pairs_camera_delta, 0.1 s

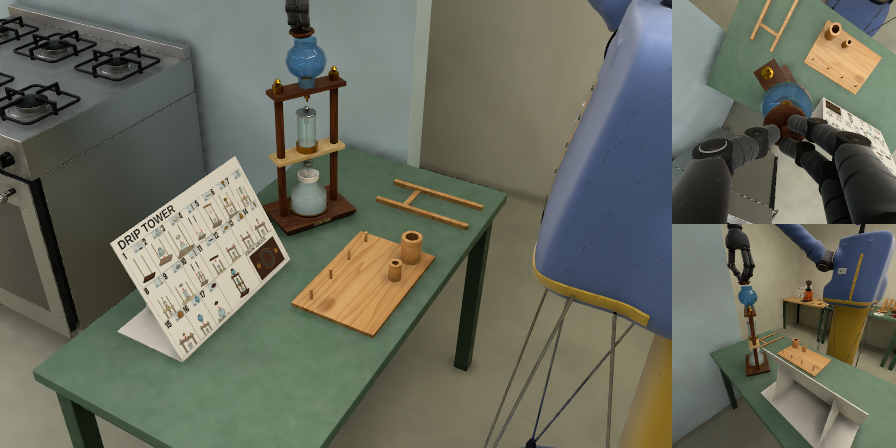R -85 -487 1727, 0 82 57, -8 56 -82, 3, tips 0 -16 176, 15 14 178, -15 4 177. Base. Camera 1136, 0 -82 -57

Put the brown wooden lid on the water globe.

position x=+5 y=+1 z=+0 rotation rx=-0.7 ry=-0.3 rz=+0.5 grip=-3 thumb thumb_x=+0 thumb_y=+4 thumb_z=-1 index index_x=+0 index_y=-6 index_z=-2 middle middle_x=+0 middle_y=+0 middle_z=+0 | base forward=+0 left=+0 turn_left=+0.0
